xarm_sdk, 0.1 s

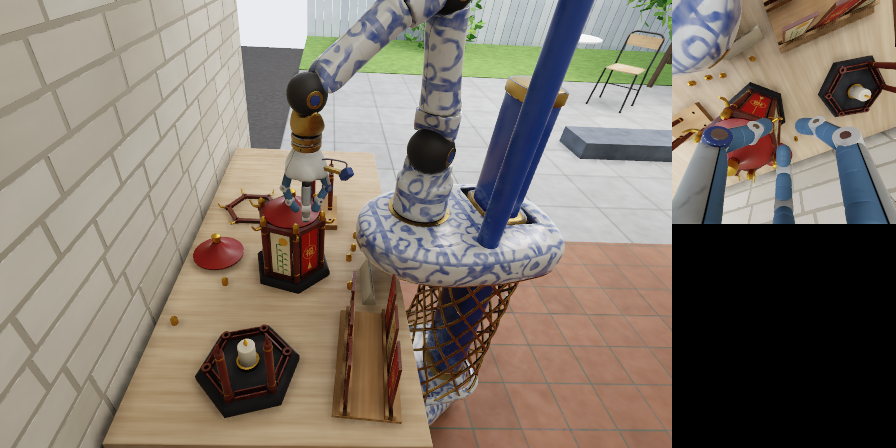R 370 96 290, 1 0 -100, 91 42 1, 32, tips 0 -24 146, 20 12 147, -21 12 147. Base. Camera 439 778 765, -16 -79 -60, -98 17 4
arm.set_servo_cartesian([369.6, 96.4, 290.0, 179.3, 0.4, 114.6])
arm.set_gripper_position(188)
arm.move_thumb(0.0, -23.7, 146.4)
arm.move_index(20.5, 11.6, 146.5)
arm.move_middle(-21.0, 11.5, 147.1)
base.move(0.0, 0.0, 0.0)

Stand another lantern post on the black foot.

arm.set_servo_cartesian([355.3, 41.6, 283.2, 180.1, 0.7, 115.5])
arm.move_thumb(0.0, -24.0, 146.4)
arm.move_index(20.6, 11.6, 146.4)
arm.move_middle(-21.1, 11.7, 147.1)
